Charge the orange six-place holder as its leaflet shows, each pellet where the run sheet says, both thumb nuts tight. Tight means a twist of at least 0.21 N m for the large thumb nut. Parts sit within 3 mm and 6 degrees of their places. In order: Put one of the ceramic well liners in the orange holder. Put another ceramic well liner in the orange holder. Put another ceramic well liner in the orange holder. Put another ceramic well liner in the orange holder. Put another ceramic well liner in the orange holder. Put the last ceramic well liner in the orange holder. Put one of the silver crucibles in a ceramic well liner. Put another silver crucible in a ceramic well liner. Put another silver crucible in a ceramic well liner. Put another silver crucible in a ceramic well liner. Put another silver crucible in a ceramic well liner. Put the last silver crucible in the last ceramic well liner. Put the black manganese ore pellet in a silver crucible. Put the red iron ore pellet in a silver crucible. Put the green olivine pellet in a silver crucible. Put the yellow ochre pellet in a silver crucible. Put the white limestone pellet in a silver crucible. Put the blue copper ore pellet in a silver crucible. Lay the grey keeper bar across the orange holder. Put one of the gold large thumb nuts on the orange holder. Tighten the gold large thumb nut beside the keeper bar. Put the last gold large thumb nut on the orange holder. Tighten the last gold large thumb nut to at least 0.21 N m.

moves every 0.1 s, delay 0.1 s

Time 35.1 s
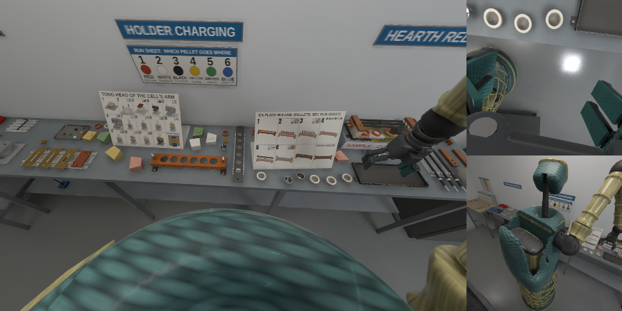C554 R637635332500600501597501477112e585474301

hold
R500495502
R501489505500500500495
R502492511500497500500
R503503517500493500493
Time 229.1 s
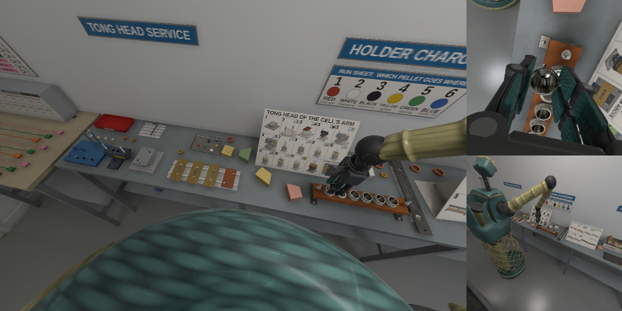C554 R605656324499600500521500598033e658507267

R542516508e515516489
R535519506
R525521504
R514520503
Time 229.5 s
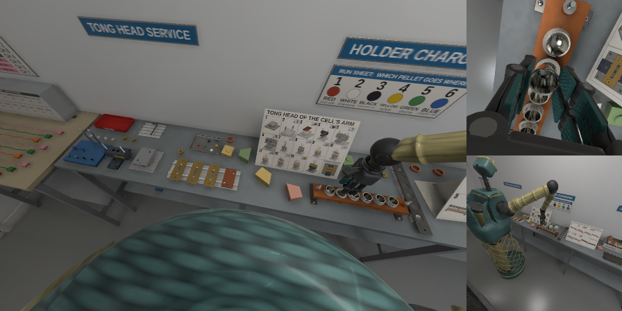C554 R620664327500600499520501598033e663514265

R506517502
R501510500
hold
R499500500
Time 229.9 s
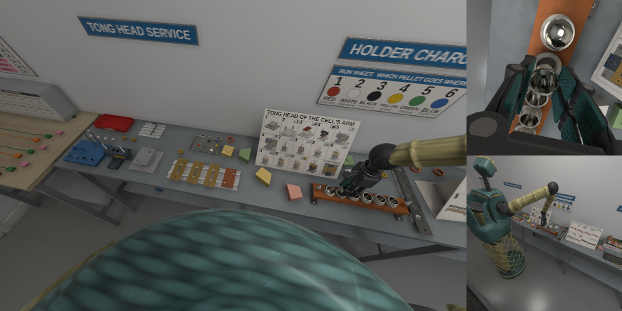C554 R622669327500600499520500598033e663516268

hold
hold
hold
R499500500
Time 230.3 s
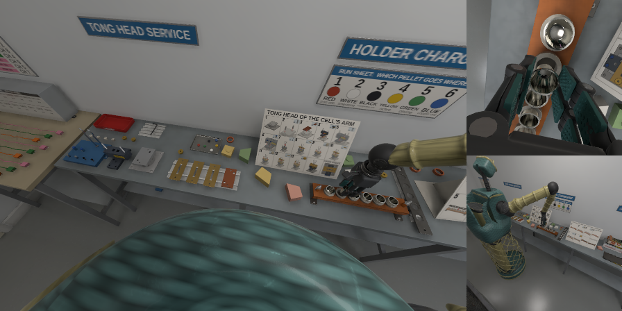C554 R622669328500600500520500598033e663516268

R498502501
R498504502
R498505502e502506502
R499505501e503506501
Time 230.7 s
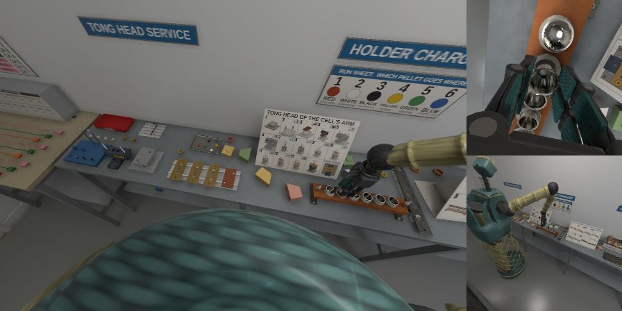C554 R622671328500600500520500598033e663517269

R499505499e501504502
R499504499e500502503
R499505500
R499504501
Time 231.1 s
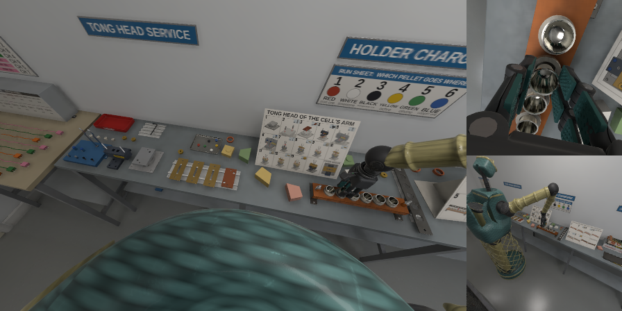C554 R622673328500600500520500598033e663519270

R500505500
R500505500
R499505499
R499504500
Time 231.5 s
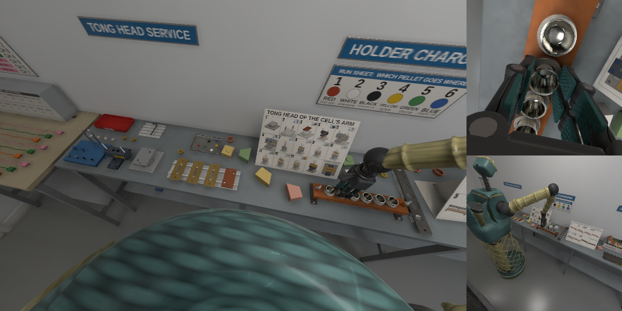C554 R622676328500600500520500598033e663520272

R499504500
R500503500
R500502500
hold
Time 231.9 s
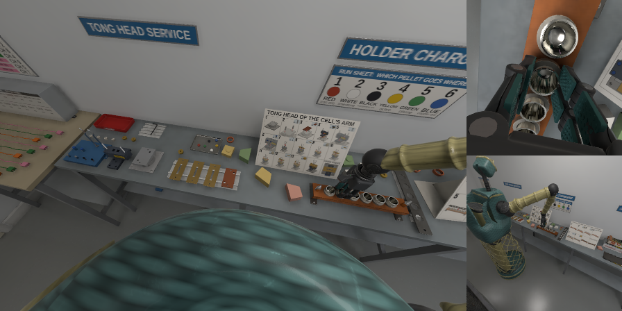C554 R622677328500600500520500598033e663521274

hold
R500500500
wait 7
R499500500500500500516
hold
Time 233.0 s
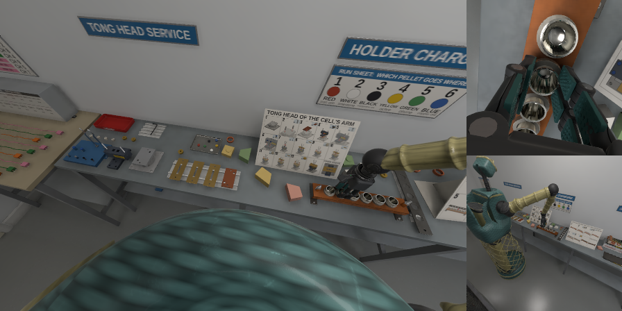C554 R622677328500600500520500598033e663521273

hold
hold
R500497500
R499489501
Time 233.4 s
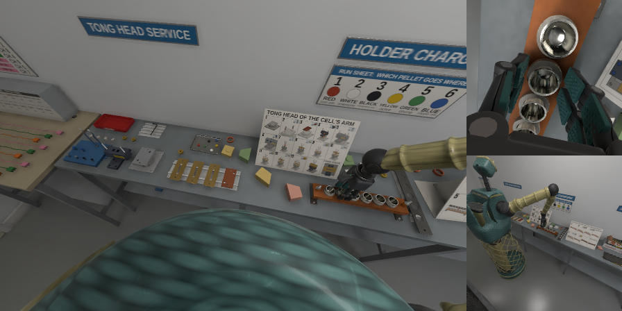C554 R622676328500600500520500598049e663521273

R496481502
R490476505e497486492
R483476508500500500500
R476479512
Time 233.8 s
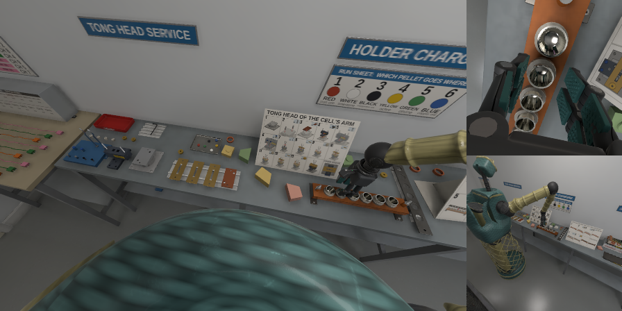C554 R618667330500600500520500598049e661515271

R470482517500500500497
R462485521e480490526
R455487523e477493532
R452491524e473495537
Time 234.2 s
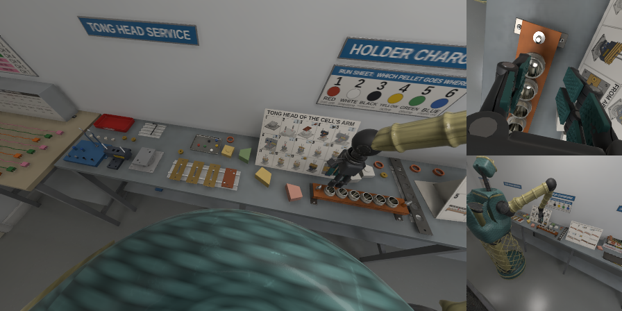C554 R602660339500600500520500598046e652510282

R451495526e470496540
R450497527e468499540
R449498527501500501496e467500539
R450499526e467502537
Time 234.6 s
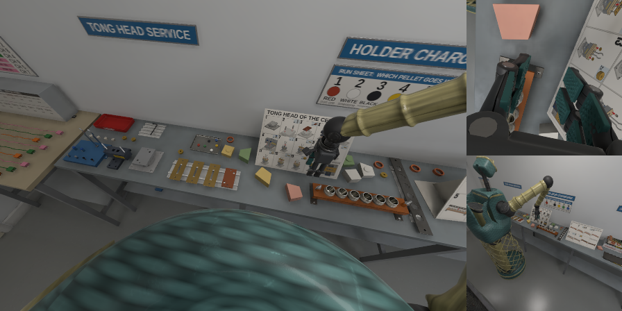C554 R581658349501600500520500598043e638509299

R450498527e466503535
R450499527e466505533
R451499527e466506531
R450498526e465506529
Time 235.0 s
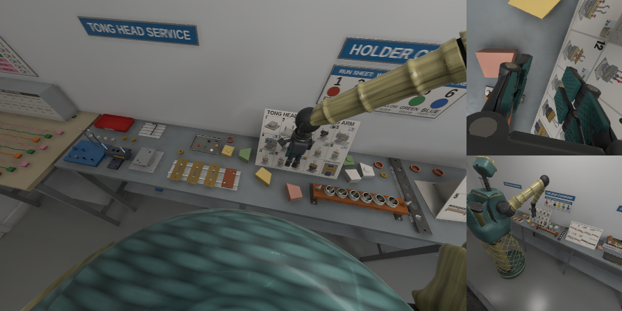C554 R562658359500600500520500598042e626510311

R450498526501500500496e465507527
R450498526
R450498527
R450499527e466511523
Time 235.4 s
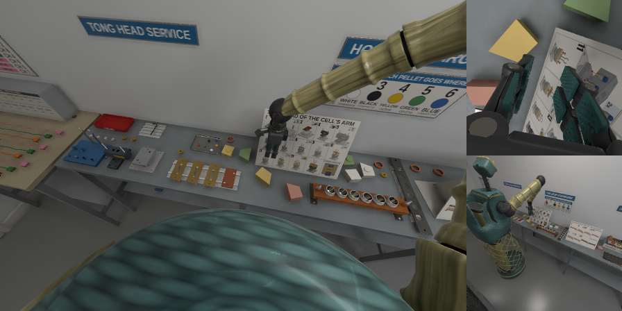C554 R538657372501600500520500598038e606513326

R451499526500500501500
R451499526
R450498526501500501497e463512519
R449498526e463514518
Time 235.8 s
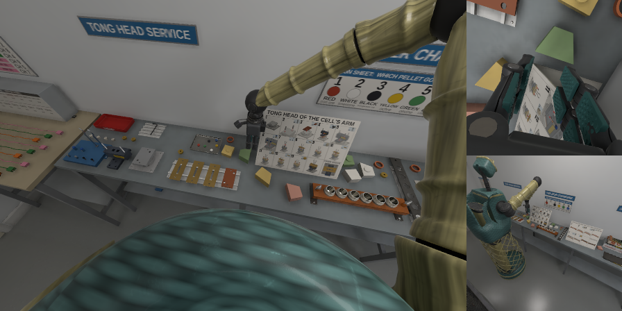C554 R517656384500600499520500598038e591519335

R450498526501500500496e463515517
R451499526e462516516
R451499526e462517514
R451499525e461519513
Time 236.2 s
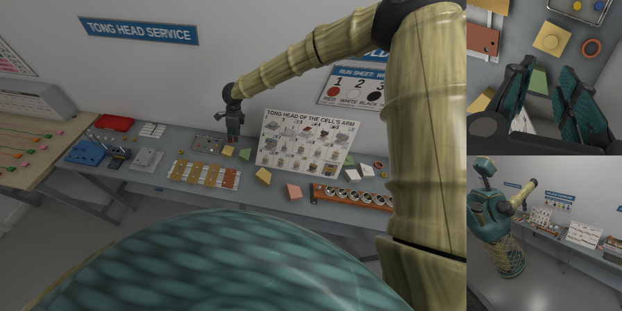C554 R496656395501600500520500598034e574527342

R450500525500499501497
R452503525
R455507523501500500500
R460511521e463526508
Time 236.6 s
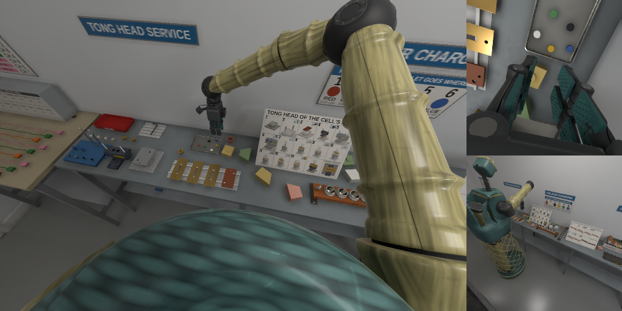C554 R475657406500600499520501598031e556536347

R465514518
R471519515
R476523513501500501497
R482528510
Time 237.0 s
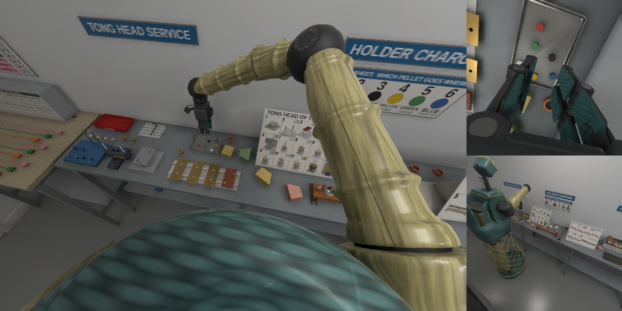C554 R463664412500600499520501598030e546545349

R487530507
R493529504e489524502
R498524502e494519502
R500513500e498509501
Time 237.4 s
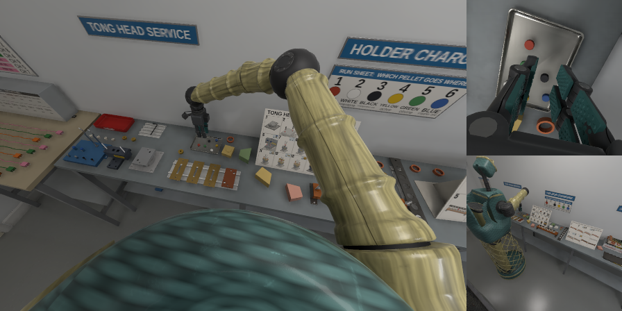C554 R458677415500600499520501598028e537559350

R500503500e500501500
R500500500501500500500e501500500
hold
hold
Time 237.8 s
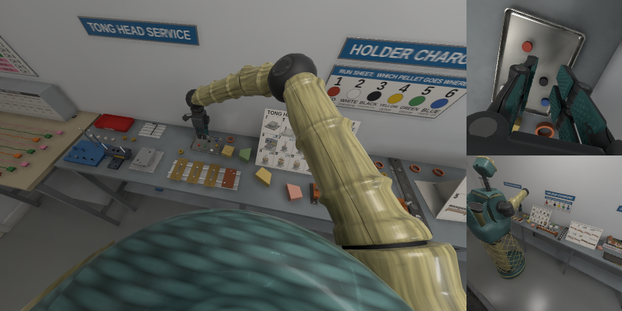C554 R458678415500600500520500598028e537560350

R500509499500502500500
R500518498500503500500
R499522499500503500500
R500519501500503500500
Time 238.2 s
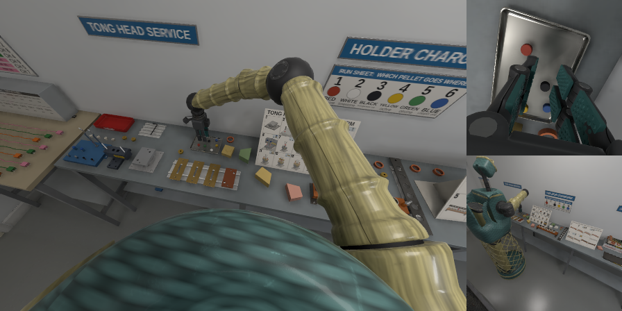C554 R458684415500600500523500597028e536564350

R500516500e499515501
R500512499e502513501
R500507499e504510501
R500506498500500500484
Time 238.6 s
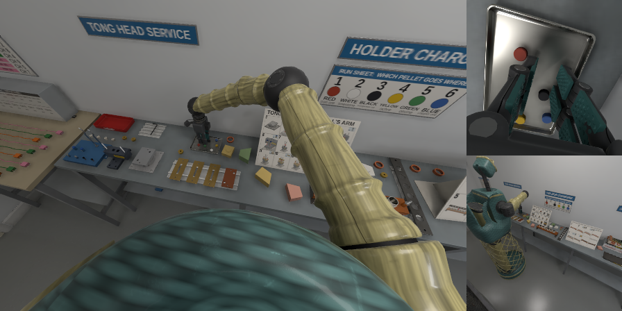C554 R457688416500600500525500597028e536568351

hold
hold
hold
hold
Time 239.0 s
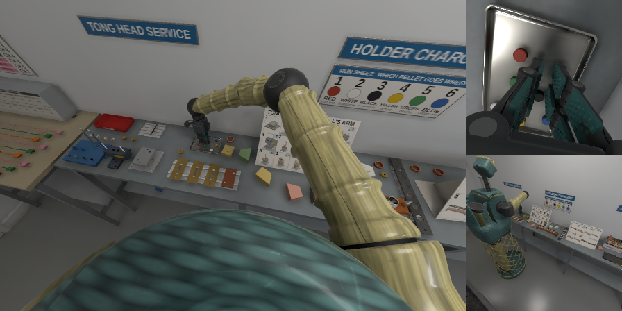C554 R458689415501600500524500597014e536569351

hold
R501490499
R503479498
R508470497
R512467494
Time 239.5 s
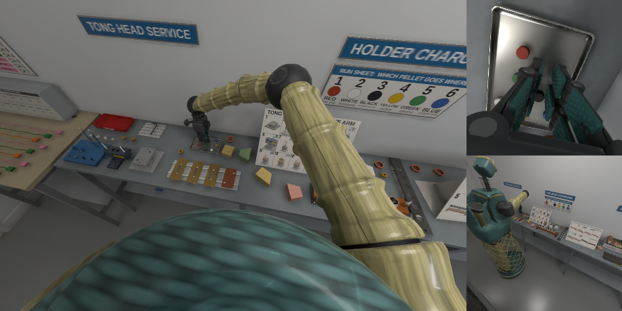C554 R458685415500600500525500597014e538565350

R517469492e523470499
R522473490e527473499
R528478487e530472497
R533481484e532472496
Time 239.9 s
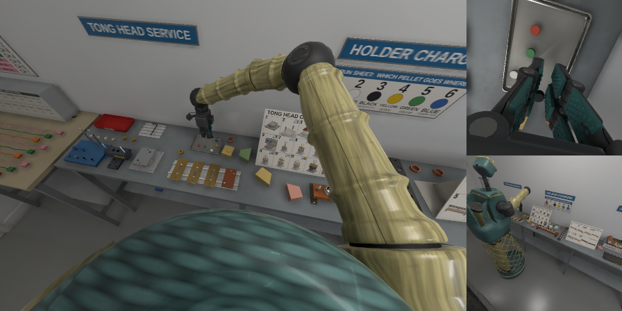C554 R466671411500600501525499597014e550549350

R538484481e537472494
R543488478e538474493
R547492477e540475491
R548495477e539478490
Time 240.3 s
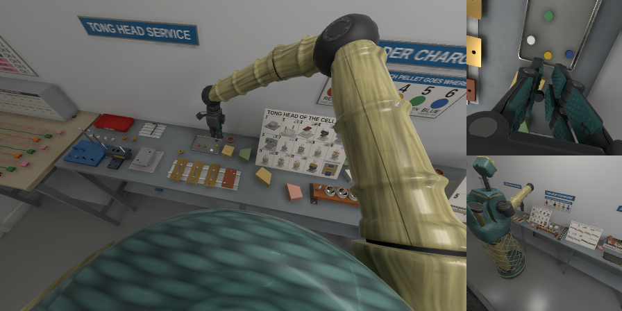C554 R483665402500600501525499597014e566537347

R549497476e539480489
R550498475e539480487
R549498475e538482486
R549499475499501499500e538485485
